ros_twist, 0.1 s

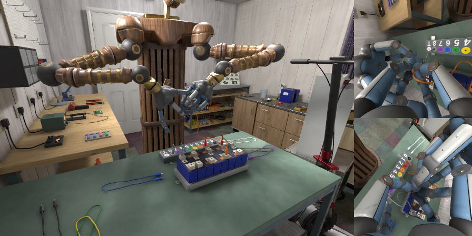R 453 -49 258, 3 71 -71, 100 -3 2, 10, tips 0 -15 164, 115 0 177, -1 15 163, -115 0 177. L 455 -34 280, -3 -71 -70, -69 52 -51, 6, tips 0 14 178, 13 -1 180, 1 -12 179, -13 0 179. Base. Camera 1236 -364 529, -89 32 -33, 34 94 1

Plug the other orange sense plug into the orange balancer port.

right_twist: {linear: {x: 0.000, y: 0.000, z: 0.000}, angular: {x: 0.00, y: 0.00, z: 0.00}}
right_gripper: {position: 0.014}
right_thumb: {thumb_x: 0.000, thumb_y: -0.022, thumb_z: 0.001}
right_index: {index_x: 0.035, index_y: 0.000, index_z: -0.015}
right_middle: {middle_x: 0.003, middle_y: 0.021, middle_z: 0.005}
right_ring: {ring_x: -0.035, ring_y: 0.000, ring_z: -0.015}
left_twist: {linear: {x: 0.000, y: 0.000, z: 0.000}, angular: {x: 0.00, y: 0.00, z: 0.00}}
left_gripper: {position: 0.000}
left_thumb: {thumb_x: 0.000, thumb_y: 0.000, thumb_z: 0.000}
left_index: {index_x: 0.000, index_y: 0.000, index_z: 0.000}
left_middle: {middle_x: 0.000, middle_y: 0.000, middle_z: 0.000}
left_ring: {ring_x: 0.000, ring_y: 0.000, ring_z: 0.000}
cmd_vel: {linear: {x: 0.000, y: 0.000}, angular: {z: 0.00}}
